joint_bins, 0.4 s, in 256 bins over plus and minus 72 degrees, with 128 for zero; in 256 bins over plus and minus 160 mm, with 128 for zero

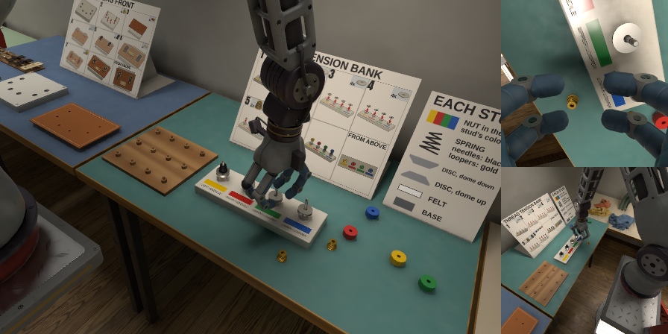R joints 28 41 120 1 19 -9, 584 -216 103, -1 1 -100, 94 -34 -1, 30, tips 18 -23 131, 18 23 131, -18 22 131, -18 -23 131. Torso joints 573. Base. Camera 120 -429 575, 68 40 -62, 55 -84 6

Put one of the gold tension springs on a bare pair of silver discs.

141 131 129 127 124 143 60 128 128 128 128 128 128 128 128 128 128 128 128 128 128 128 128
